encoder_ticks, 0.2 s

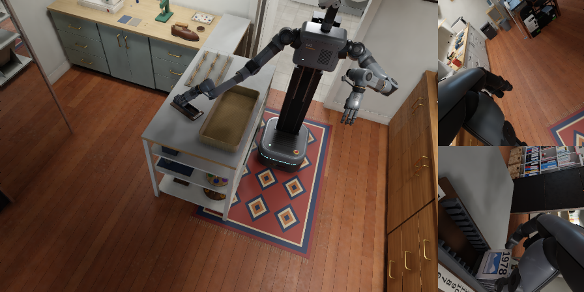R joints 20 34 25 50 -22 -45 4, 489 -774 83, -30 -57 -77, 86 -51 5, 29, tips 16 14 124, 26 77 125, 6 44 70, -13 40 63. L joints 45 60 -23 124 54 -96 52, 570 208 380, 0 0 -100, -100 0 0, 96, tips 17 13 122, 29 -106 123, 6 -107 125, -18 -107 121. Torso joints 734. Base. Camera 1910 -187 1583, -59 -13 -79, -29 96 6
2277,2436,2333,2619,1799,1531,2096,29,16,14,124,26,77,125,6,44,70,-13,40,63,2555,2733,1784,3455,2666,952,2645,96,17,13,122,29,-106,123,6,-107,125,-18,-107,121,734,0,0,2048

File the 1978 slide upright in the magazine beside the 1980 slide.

2253,2422,2339,2635,1775,1564,2136,14,18,17,123,26,75,125,6,44,70,-13,40,63,2556,2733,1783,3454,2665,952,2644,96,17,13,122,29,-106,123,6,-107,125,-18,-107,121,734,0,0,2048
